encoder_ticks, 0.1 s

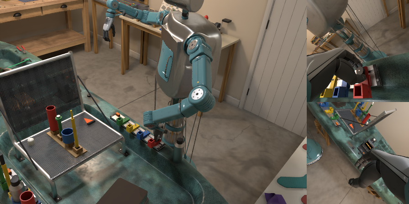R joints 18 71 5 104 85 -97 -25, 363 -459 308, -23 -20 -95, 73 61 -31, 44, tips 15 17 125, 23 76 125, 7 76 126. L joints 38 68 -77 98 104 -64 -111, 239 321 30, -1 0 -100, 59 81 0, 24, tips 15 -25 124, 24 -63 125, 6 -64 125. Torso joints 466. Base. Camera 662 1452 1066, -27 -79 -55, -96 28 6
2252,2859,2101,3233,3015,943,1767,44,15,17,125,23,76,125,7,76,126,2475,2819,1172,3163,3237,1321,783,24,15,-25,124,24,-63,125,6,-64,125,466,0,0,2048

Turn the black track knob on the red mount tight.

2253,2859,2100,3232,3015,943,1767,44,15,17,125,23,76,125,7,76,126,2475,2819,1172,3163,3236,1320,783,5,18,-52,116,22,-51,121,5,-51,120,466,0,0,2048
